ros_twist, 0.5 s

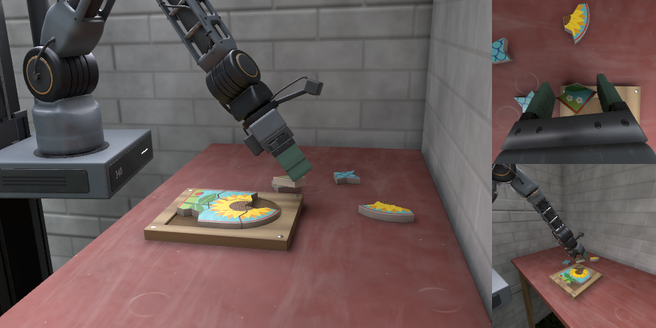R 558 -188 935, 59 -14 -80, 4 -98 20, 71. Camera 563 -967 1176, -12 95 -29, 99 11 -3

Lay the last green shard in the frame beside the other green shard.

twist: {linear: {x: -0.183, y: -0.096, z: 0.000}, angular: {x: 0.16, y: 0.06, z: 0.70}}
gripper: {position: 0.061}
